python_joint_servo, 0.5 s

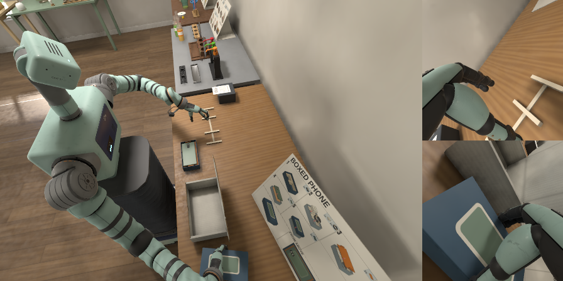R joints 23 21 45 82 97 -136 -59, 433 -463 825, 30 -8 -95, 25 97 0, 81, tips 13 -15 101, 17 92 103, 3 89 106. L joints 19 57 -29 130 44 -74 65, 442 215 907, 20 -5 -98, -94 25 -21, 78, tips 12 6 105, 18 -84 106, 4 -85 105. Torso joints 274. Base. Camera 452 -545 1692, 3 61 -79, 98 -16 -9
right.servo_j([0.393, 0.368, 0.793, 1.426, 1.687, -2.368, -1.027])
right.gripper.move(0.081)
right.move_thumb(0.013, -0.015, 0.101)
right.move_index(0.017, 0.092, 0.103)
right.move_middle(0.003, 0.089, 0.106)
left.servo_j([0.329, 0.992, -0.510, 2.265, 0.776, -1.292, 1.141])
left.gripper.move(0.078)
left.move_thumb(0.012, 0.006, 0.105)
left.move_index(0.018, -0.084, 0.106)
left.move_middle(0.004, -0.085, 0.105)
torso.move(0.274)
base.move(0.000, 0.000, 0.000)

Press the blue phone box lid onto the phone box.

right.servo_j([0.061, 0.700, 0.571, 1.723, 2.347, -2.413, -0.821])
right.gripper.move(0.078)
right.move_thumb(0.012, -0.011, 0.102)
right.move_index(0.017, 0.086, 0.104)
right.move_middle(0.003, 0.083, 0.106)
left.servo_j([0.328, 0.991, -0.511, 2.261, 0.776, -1.288, 1.139])
left.gripper.move(0.077)
left.move_middle(0.003, -0.085, 0.105)
